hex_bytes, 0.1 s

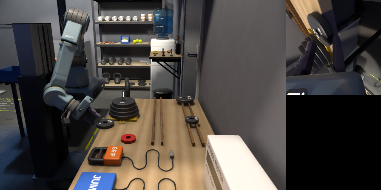R -217 408 885, 77 63 -5, -63 78 3, 34. Base. Camera 424, 0 31 95, 100 1 0

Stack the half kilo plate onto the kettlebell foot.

80281D8088D07FD80588B800800800
